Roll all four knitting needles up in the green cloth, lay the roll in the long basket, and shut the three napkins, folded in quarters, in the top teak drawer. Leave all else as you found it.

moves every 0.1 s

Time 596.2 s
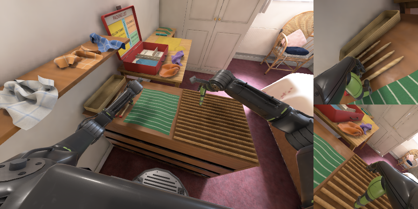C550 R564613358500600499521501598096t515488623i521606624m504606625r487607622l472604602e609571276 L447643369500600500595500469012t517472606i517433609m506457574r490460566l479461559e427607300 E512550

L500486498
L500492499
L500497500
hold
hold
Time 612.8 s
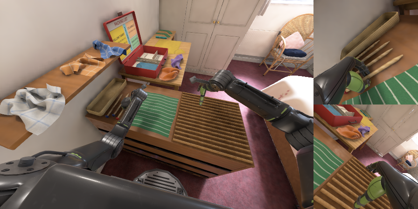C550 R564612361500600499521501598096t515488623i521606624m504606625r487607622l472604602e609570279 L449653371493600502595507470010t515464623i524439625m507439624r490458558l478459552e449618292 E512550

L499491499
L499486499t500498500
L499487499m500501500
L500489499i500501500
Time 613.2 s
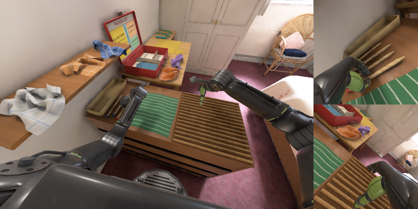C550 R564612361500600499521501598096t515488623i521606624m504606625r487607622l472604602e610570279 L449648371493600503595507470008t515463623i523440624m507440624r490458558l478459552e448617292 E512550

Lt500498500i500501500m500501500
Li500501500
Lt500500502i500502501m500503501r500502509l500502507
Li500502501
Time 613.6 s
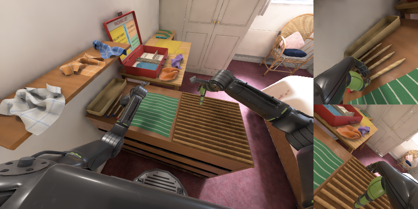C550 R564612361500600499521501598096t515488623i521606624m504606625r487607622l472604602e610570279 L449647371493600502595508470005t515462624i524441625m507442625r490460563l478460556e448617292 E512550

Lt500499501i500504500m500503501
Lt500495500i500505500m500504500
Lt500496500i501503500m500504500l501500501
Lt499507502i501490503m499507495
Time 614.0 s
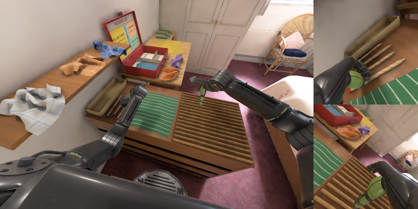C550 R564612361500600499521501598096t515488623i521606624m504606625r487607622l472604602e610570279 L449647371493600502595508470000t515459625i524445626m506447625r490460567l479461560e448617292 E512550

Lt499527503i500472503m498514479
Lt500540501i494460500m499513462
Lt501542497i494466497m500504460
Lt500529495i495477495m501496474
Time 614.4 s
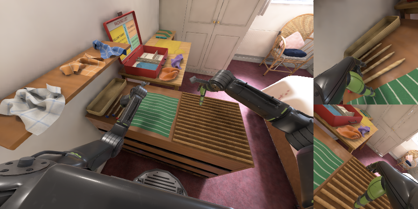C550 R564612361500600499521501598096t515488623i521606624m504606625r487607622l472604602e610570279 L449647371493600502595508470057t515503625i519402626m505459580r490460567l479461560e448617292 E512550

Li495489496m501496489
Li496495498
Lt500501500
Lt500495502i499504502
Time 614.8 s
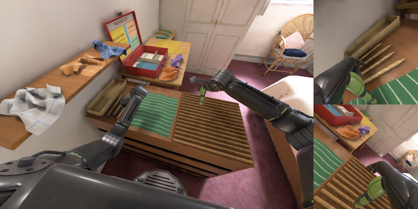C550 R564612361500600499521501598096t515488623i521606624m504606625r487607622l472604602e610570279 L449647371493600502595508470072t515512623i515394624m506457575r490460567l479461560e448617292 E512550

hold
L499499500t500499500i500502500
Lt500495500i500504500
L498500500t500492500i500505500
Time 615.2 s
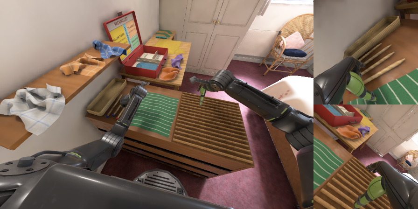C550 R564612361500600499521501598096t515488623i521606624m504606625r487607622l472604602e610570279 L449647371493600502595508470063t515507624i515402626m506457575r490460567l479461560e448617292 E512550

Lt500494500i500507499
L498500499500500499500t500494500
L498500499t500495499i500503497
L498500500t500494496i500502495
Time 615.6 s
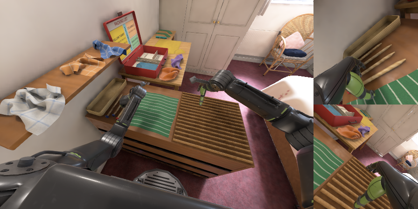C550 R564612361500600499521501598096t515488623i521606624m504606625r487607622l472604602e610570279 L449648371494600502595507470049t515498624i515410625m506457575r490460567l479461560e448617292 E512550

L498500500t500493492i500505492
L498500499t500495492i500506490
L499501499t501489486i501511487
L499501500499500499500t500494498i500504500m500500499r500500499l500500499
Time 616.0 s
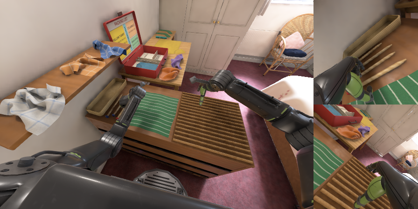C550 R564612361500600499521501598096t515488623i521606624m504606625r487607622l472604602e610570279 L448649371494600502595507470031t516485611i516422611m506457575r490460567l479461560e448617292 E512550

L499501500t500499497i500498499l500501500
L499501499t501491496i501508496
L499501499t501491494i501509493
L499501499t501492496i501508496m500500501
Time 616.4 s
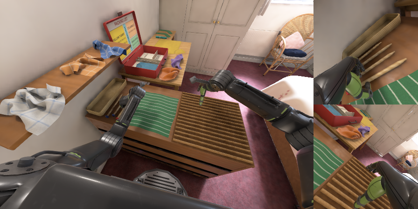C550 R564612361500600499521501598096t515488623i521606624m504606625r487607622l472604602e610570279 L448649371495600501595506470019t517477607i517429608m506457574r490460566l479462560e448617292 E512550

L499503499t501493499i501506499l500499500
L499505499
L500507500t500500499i501503499m500500499
L500508500t500497497i501509496m500500497r500499498l501500498
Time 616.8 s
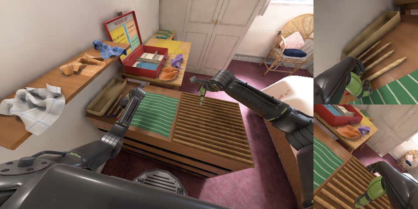C550 R564612361500600499521501598096t515488623i521606624m504606625r487607622l472604602e610570279 L448652372495600501595506470012t517473606i518434607m506457574r490460566l478461560e448617292 E512550

L500508499t500499500i500501500m500499500r500499500l501500500
L500507499t500496499i500505499m500499500r500500499l500500499
L500505499t500502501i499497502m500500501r500500501l500500501
L500505499t500501501m500500501
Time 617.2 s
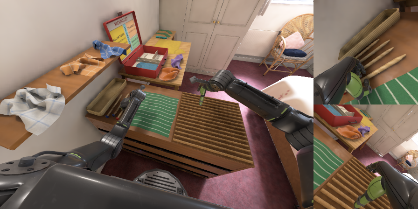C550 R564612361500600499521501598096t515488623i521606624m504606625r487607622l472604602e610570279 L448655371494600501595506470009t517471606i518437607m506456573r490460565l479461559e448618291 E512550

L500504499
L500504499
L500505499
Li499498501
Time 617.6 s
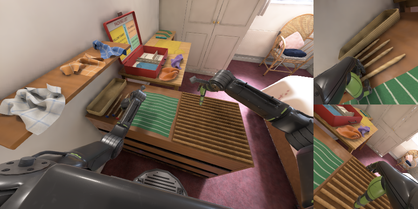C550 R564612361500600499521501598096t515488623i521606624m504606625r487607622l472604602e609570280 L448656372494600502595507470010t517471607i518436607m506456574r490460566l479461559e448618292 E512550

hold
hold
L500504499t500499500i500499501
L501504498t500496499i500502500m500500499r500500499l500500499
L503504498t501493497i501506498m500500497r500500497l500500497
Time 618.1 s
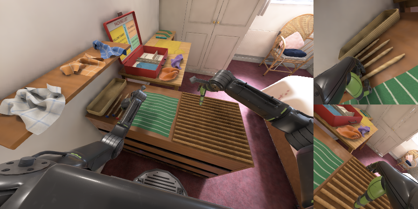C550 R564612361500600499521501598096t515488623i521606624m504606625r487607622l472604602e609570280 L448656372493600502595507470009t517470606i518435607m506456574r490460566l479461559e449618292 E512550

L504503497t501491496i501509497l501500497
L503501498t501489495i502510495m500500497r500500497
L503498498t501493497i501507497m500500497r500500497l501499498
L503499498t499506503i499497503m500500502r500500502l500500502
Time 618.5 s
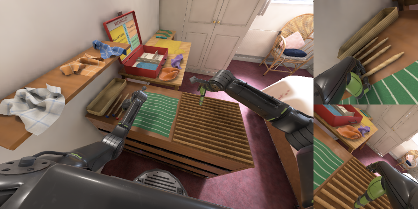C550 R564612361500600499521501598096t515488623i521606624m504606625r487607622l472604602e610570279 L450657371494600501595506470000t518464604i518440605m506456570r490460562l479461556e450618290 E512550

Lt499507503i499496503m500500502r500500504l500500503
L501501499t499508503i499495503m500500502r500500504
L500502499t500502501i500498501m500500502l500500502
Li500501499
